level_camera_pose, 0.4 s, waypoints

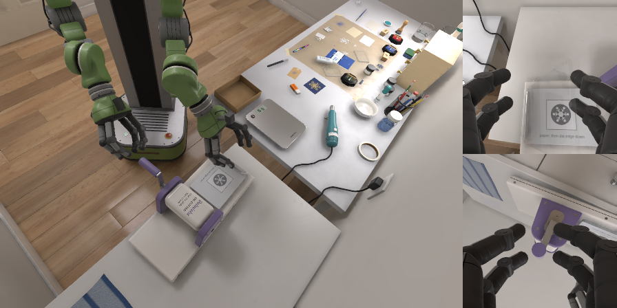R -197 600 341, 45 58 -68, 54 44 72, 30, tips 18 -23 147, 18 23 147, -18 23 147, -18 -23 147. L 91 581 345, 62 69 -38, -60 10 -79, 65, tips 18 41 147, 18 -40 147, -18 -40 147, -18 44 146. Camera 771, 12 86 50, 99 -14 0
R451650335545558432554544572030t500500500i500500500m500500500r500500500 L523645336562569462440510421065t500500500i500500500m500500500r500500500

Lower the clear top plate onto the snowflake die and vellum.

L524647337562569463440510421114t500524500i500474500m500474500r500521501
